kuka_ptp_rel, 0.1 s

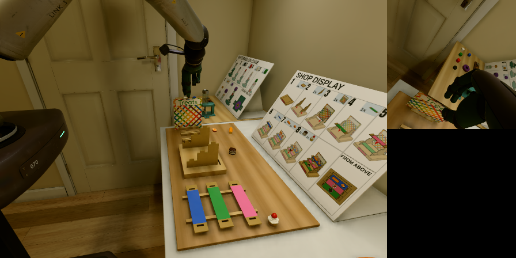R joints -5 53 44 78 -5 38 -55, 508 396 172, -1 -2 -100, 2 100 -2, 16, tips 15 31 125, 24 63 125, 7 62 125, -10 40 66, -21 39 59. Torso joints 670. Base. Camera 388 -365 392, 17 88 -45, 98 -19 0

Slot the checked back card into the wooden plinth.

PTP_REL {A1 -0.07, A2 -0.13, A3 -0.01, A4 0.14, A5 0.02, A6 -0.08, A7 0.12}
GRIP(16.3)
